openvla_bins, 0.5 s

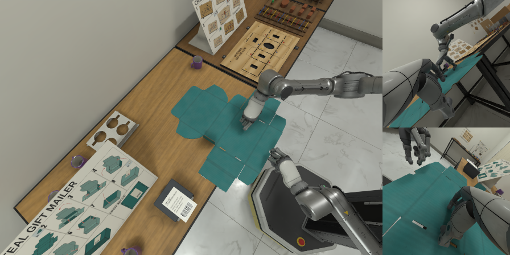R 286 -22 887, 3 41 91, -59 74 -32, 31, tips 14 18 121, 17 82 122, 7 47 80, -11 44 72. L 369 138 802, -22 -18 96, 35 90 25, 30, tips 14 -19 122, 16 -83 123, 7 -47 80, -10 -44 71. Base. Camera 1548, -4 -41 -91

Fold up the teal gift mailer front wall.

128 128 128 128 128 128 75 128 128 129 128 128 129 128 128 128 128 128 128 128 129 132 128 127 127 73 128 128 128 128 128 128 128 128 128 128 128 128 128 128 128
